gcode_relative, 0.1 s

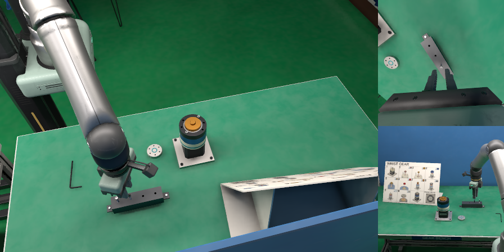R 203 -566 87, 0 1 -100, -43 -90 -1, 20. Camera 291 -962 827, 13 60 -79, 97 -23 -2

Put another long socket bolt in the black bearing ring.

G91 G1 X-1.0 Y-0.5 Z-7.1 A-0.4 B-0.3 C0.1 S19.9
